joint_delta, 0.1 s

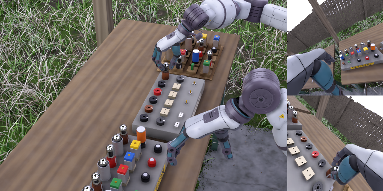R joints 122 54 -73 101 -116 75 -136, 849 -256 94, 3 1 -100, 100 6 3, 18, tips 22 41 152, 34 78 154, 8 79 154. L joints 134 63 -61 84 77 -92 18, 800 496 307, 0 0 -100, -100 0 0, 119, tips 22 14 152, 30 -130 154, 6 -130 154. Torso joints 281. Base. Camera 935 1224 1062, 1 -79 -61, -100 0 -2

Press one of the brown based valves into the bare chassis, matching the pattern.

R500499501498501501500485t502519493i499491497m500490496 L500501500501500500500500 B500500500
